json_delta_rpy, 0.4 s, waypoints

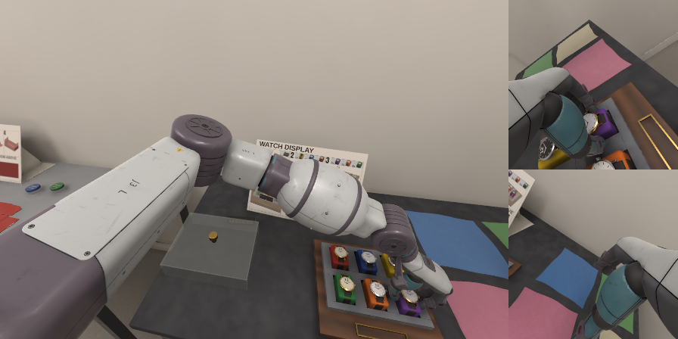R 538 -634 1178, 0 0 -100, 100 0 0, 119, tips 21 -13 152, 30 130 154, 6 130 155. L 504 -342 901, 0 -1 -100, 2 100 -1, 41, tips 20 -26 153, 30 -88 155, 5 -88 155. Base. Head 10 35. Camera 189 15 1485, 81 14 -57, 17 -98 0

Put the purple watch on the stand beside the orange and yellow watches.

{"right": {"position": {"x": -0.3, "y": 0.0, "z": -0.1}}, "left": {"position": {"x": 0.1, "y": 0.0, "z": -2.1}, "rotation": {"roll": -0.1, "pitch": -0.1, "yaw": 0.0}, "grip": 0.37, "thumb": {"thumb_x": -0.2, "thumb_y": 1.1, "thumb_z": 0.0}, "index": {"index_x": 0.1, "index_y": -1.0, "index_z": 0.0}, "middle": {"middle_x": 0.0, "middle_y": -1.1, "middle_z": 0.0}}, "base": {"forward": 0.0, "left": 0.1, "turn_left": 0.0}}
